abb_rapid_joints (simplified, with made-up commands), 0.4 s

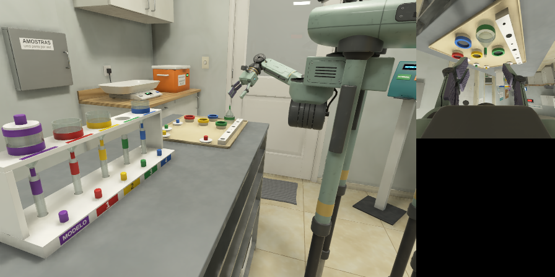R joints 80 95 -73 61 -46 105 -81, 680 -318 154, 18 70 -69, -97 23 -1, 70. Torso joints 617. Base. Camera 22 837 343, 56 -77 -32, -80 -59 2
MoveAbsJ [79.7,95.1,-72.8,60.6,-45.5,105.5,-81.3], v10, fine, tool0;
g_MoveTo 70.3;
Set_torso [617.3];
Set_base [0.0,0.0,0.0];

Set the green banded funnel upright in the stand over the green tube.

MoveAbsJ [80.5,93.8,-72.9,60.7,-45.2,104.8,-80.5], v30, fine, tool0;
Set_base [-0.1,0.0,0.0];
